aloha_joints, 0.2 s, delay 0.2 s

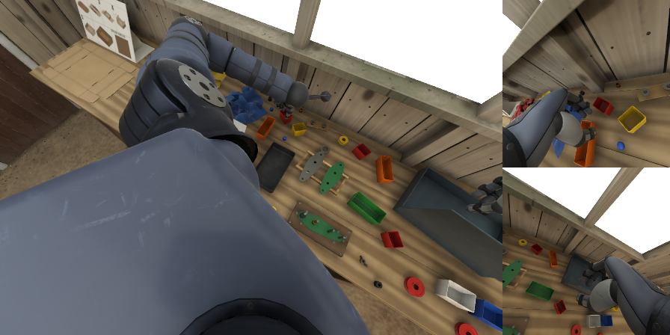R joints 67 33 -59 119 47 -98 60, 511 -80 1230, 0 0 -100, 99 17 0, 20, tips 15 29 125, 24 64 125, 6 65 125, -10 40 66, -22 39 59. L joints 40 69 -72 107 28 -80 115, 448 443 979, 0 0 -100, -44 -90 0, 25, tips 15 -26 125, 24 -67 125, 7 -67 125, -10 -40 66, -22 -39 59. Torso joints 900. Base. Head 62 66. Camera 78 53 1588, 19 36 -91, 88 -47 0
[0.699, 1.209, -1.261, 1.873, 0.488, -1.399, 2.005, 0.27, 0.015, -0.026, 0.125, 0.024, -0.067, 0.125, 0.007, -0.067, 0.125, -0.010, -0.040, 0.066, -0.022, -0.039, 0.059, 1.175, 0.567, -1.031, 2.078, 0.813, -1.715, 1.040, 0.21, 0.015, 0.029, 0.125, 0.024, 0.064, 0.125, 0.006, 0.065, 0.125, -0.010, 0.040, 0.066, -0.022, 0.039, 0.059, 0.900, 0.000, 0.000, 0.000, 1.082, 1.152]

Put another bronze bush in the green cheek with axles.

[0.642, 1.269, -1.282, 1.787, 0.566, -1.394, 2.214, 0.27, 0.015, -0.026, 0.125, 0.024, -0.067, 0.125, 0.007, -0.067, 0.125, -0.010, -0.040, 0.066, -0.021, -0.040, 0.059, 1.176, 0.567, -1.031, 2.079, 0.813, -1.716, 1.040, 0.21, 0.016, 0.029, 0.125, 0.024, 0.064, 0.125, 0.006, 0.065, 0.125, -0.010, 0.040, 0.066, -0.022, 0.039, 0.059, 0.900, 0.000, 0.000, 0.000, 1.082, 1.152]
